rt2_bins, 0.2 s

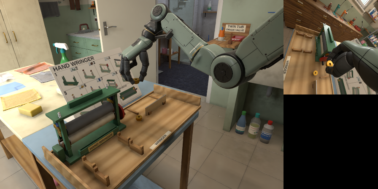R 431 -495 994, -1 1 -100, 100 10 -1, 20, tips 19 36 148, 31 74 150, 8 76 150, -14 52 67. Base. Camera 540 224 1282, -16 -88 -45, -98 20 -4

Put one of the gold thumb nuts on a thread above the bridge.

0 172 127 143 127 128 117 243 128 128 128 128 128 128 128 128 128 128 128 128 128 128 128
